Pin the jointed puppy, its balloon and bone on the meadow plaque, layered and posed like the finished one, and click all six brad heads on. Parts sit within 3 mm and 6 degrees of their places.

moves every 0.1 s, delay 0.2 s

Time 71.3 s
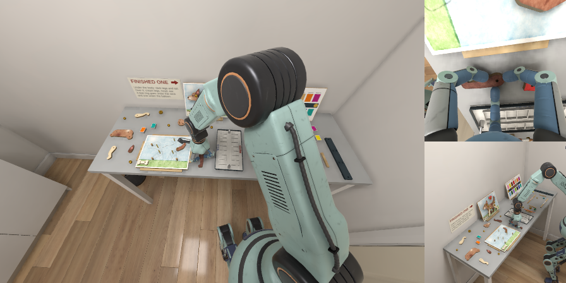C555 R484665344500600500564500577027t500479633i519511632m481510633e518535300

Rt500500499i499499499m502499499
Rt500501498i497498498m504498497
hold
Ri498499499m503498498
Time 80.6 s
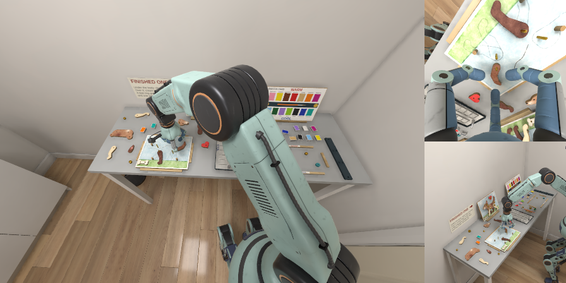C555 R455649354500600500476500597039t500472632i524514633m476514633e506541298

R541500549501502500500
R537502543501503500500
R531506535
R520511523
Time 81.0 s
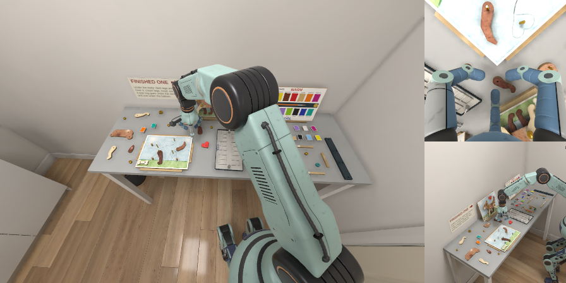C555 R474649375499600500480500598039t500472632i524514633m476514633e514546308

R509517512
R503516505
hold
hold
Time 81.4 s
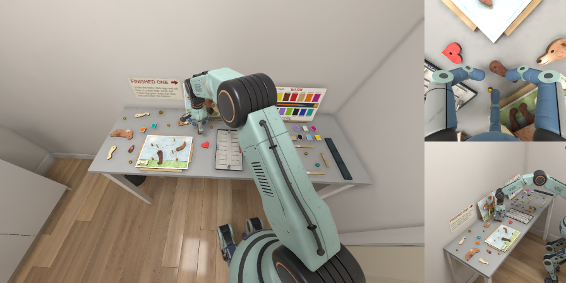C555 R481654384500600500481500598039t500472632i524514633m476514633e518552314

R500500499
hold
R500507500
R500520500500501500500
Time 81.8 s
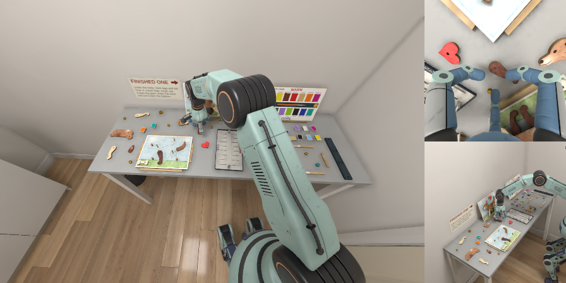C555 R481655384500600500481500598039t500472632i524514633m476514633e517553315

R500526499
R500522500
R500513500
hold
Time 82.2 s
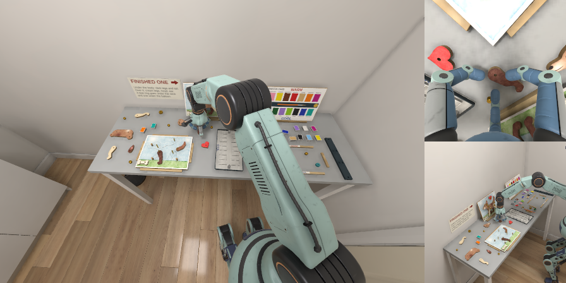C555 R481663384500600500482500598039t500472632i524514633m476514633e517557316

hold
hold
Rt500506500i495497500m505497500
hold
hold
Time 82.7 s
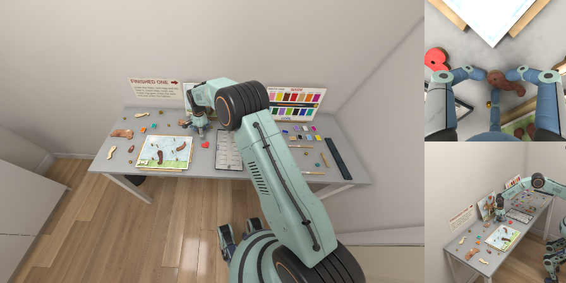C555 R481666384500600500482500598039t500472633i524514633m476514633e516558317

Rt500503500i495497500m505497500
Rt500502500i495497500m505497500
Rt500502500i499500500m501500500
Rt500500499i497499498m503499498
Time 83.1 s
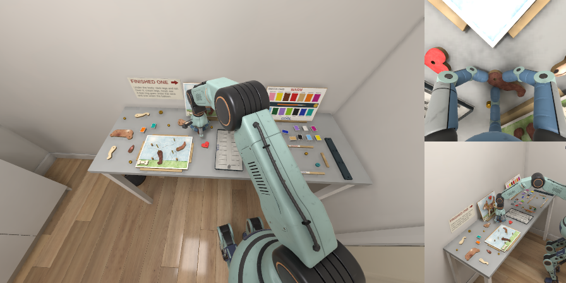C555 R481665384500600500482500598027t500478633i519511634m481510634e516558317

Ri496498497m504498497
hold
Rm504499497
Rt500501499
hold
Rm504500498
R500497500
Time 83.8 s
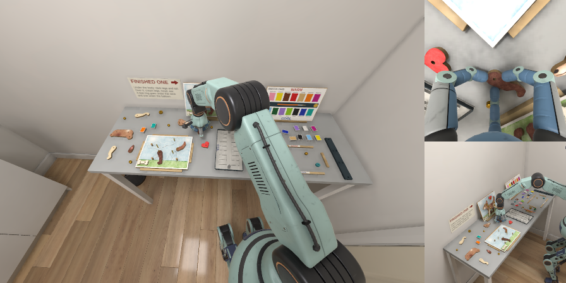C555 R481666384500600500482500598027t500478632i519510633m481510633e516558317

R500492500
R500484500
R500473500
R498469498500495500500
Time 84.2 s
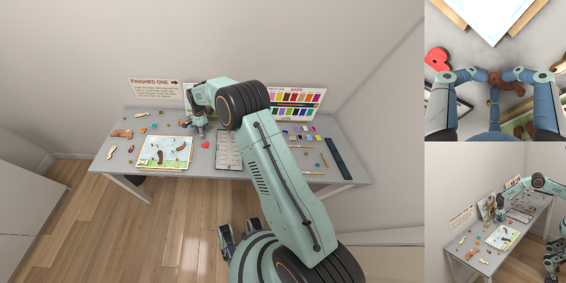C555 R481664384500600500482500598027t500478632i519510633m481510633e517557317

R495473494500487500500
R491481490500478499500
R489489488499471499500t500501500
R489494488499468500500
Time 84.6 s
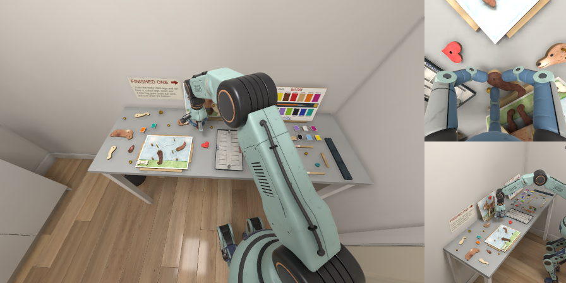C555 R480652383500600501473499596027t500478632i519510633m481510633e517551313

R488496487500466500500
R488498486500466500500i495499497
R488500486499467500500
R488500487499467500500
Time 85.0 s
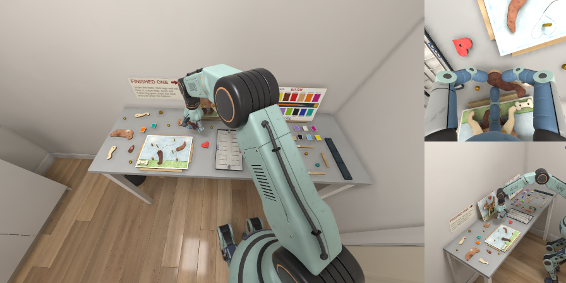C555 R476649378500600500437500578027t500478632i519510633m481510633e516547310

R488500487500466500500
R488500486500466500500
R488500486500466500500
R488500487500466500500
